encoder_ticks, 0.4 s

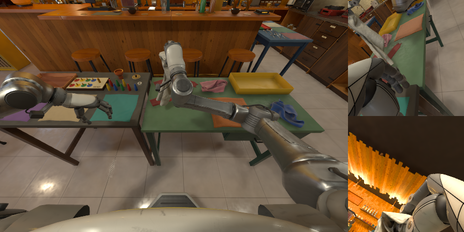R joints 57 29 -61 106 -46 -68 89, 698 29 1196, 95 17 -26, 25 5 97, 0, tips 17 40 135, 24 55 136, 6 55 137, -12 52 132. L joints 8 87 -4 135 99 -58 -15, 461 343 1000, 0 0 -100, -50 87 0, 69, tips 12 -8 134, 25 -94 135, 7 -93 135, -11 -94 131. Torso joints 721. Base. Head 0 50. Camera 132 2 1415, 64 0 -77, 0 -100 0
2695,2375,1349,3251,1524,1276,3061,0,17,40,135,24,55,136,6,55,137,-12,52,132,2137,3037,1998,3580,3173,1386,1874,69,12,-8,134,25,-94,135,7,-93,135,-11,-94,131,721,0,0,2048,2047,2616

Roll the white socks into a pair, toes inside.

2697,2371,1349,3244,1523,1278,3063,0,19,65,125,22,41,130,6,46,132,-12,52,132,2137,3037,1998,3580,3173,1386,1873,69,11,-8,134,25,-94,135,7,-93,135,-11,-95,131,721,0,0,2048,2047,2616
